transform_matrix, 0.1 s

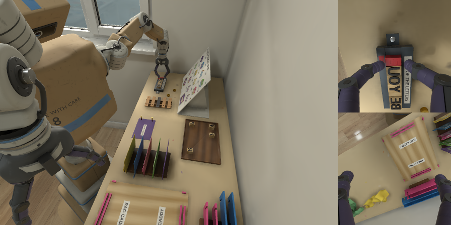R 388 -131 402, 0 0 -100, 0 100 0, 126, tips 0 -74 146, 0 74 147. L -102 748 48, 0 0 -100, 87 49 0, 30, tips 0 23 145, 0 -23 146. Base. Camera 620 -137 737, -43 59 -68, 79 61 4
right matrix: -1.000 0.000 -0.002 0.388 0.000 1.000 -0.003 -0.131 0.002 -0.003 -1.000 0.402; gripper: 0.126; thumb: 0.000 -0.074 0.146; index: 0.000 0.074 0.147
left matrix: -0.492 0.871 -0.001 -0.102 0.871 0.492 -0.002 0.748 -0.001 -0.002 -1.000 0.048; gripper: 0.030; thumb: 0.000 0.023 0.145; index: 0.000 -0.023 0.146
base: 0.000 0.000 0.000

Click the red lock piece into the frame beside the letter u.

right matrix: -1.000 0.000 -0.001 0.388 0.000 1.000 -0.001 -0.131 0.001 -0.001 -1.000 0.402
left matrix: -0.491 0.871 0.004 -0.101 0.871 0.491 -0.002 0.748 -0.004 0.003 -1.000 0.049; gripper: 0.032; thumb: 0.000 0.024 0.146; index: 0.000 -0.024 0.146
